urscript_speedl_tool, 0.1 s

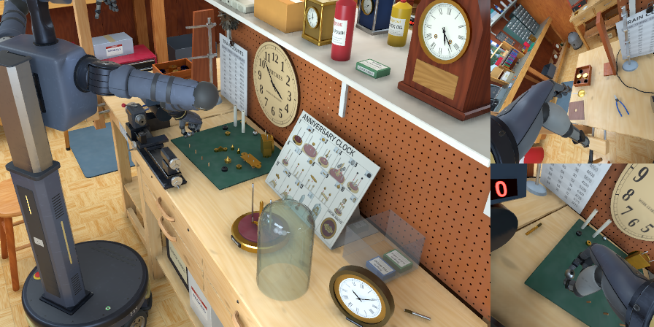R -225 1057 1872, -9 99 11, 78 0 62, 8, tips 15 30 124, 15 63 125, 6 44 64, -10 41 57, -22 41 51. L -581 655 2196, 0 100 0, -48 0 -88, 96, tips 15 12 123, 21 -106 124, 4 -106 125, -13 -107 122, -28 -104 102. Base. Camera 1111, 0 54 84, 100 0 0

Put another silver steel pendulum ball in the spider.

speedl(in_tool([0.004, 0.001, -0.031, 0.00, 0.00, 0.00]), a=5) # right
rq_move(255) # right
set_thumb([0.000, 0.000, 0.000]) # right
set_index([0.000, 0.000, 0.000]) # right
set_middle([0.000, 0.000, 0.000]) # right
set_ring([0.000, 0.000, 0.000]) # right
set_little([0.000, 0.000, 0.000]) # right
speedl(in_tool([0.000, 0.000, 0.000, 0.00, 0.00, 0.00]), a=5) # left
rq_move(0) # left
set_thumb([0.000, 0.000, 0.000]) # left
set_index([0.000, 0.000, 0.000]) # left
set_middle([0.000, 0.000, 0.000]) # left
set_ring([0.000, 0.000, 0.000]) # left
set_little([0.000, 0.000, 0.000]) # left
set_base([0.000, 0.000, 0.00])
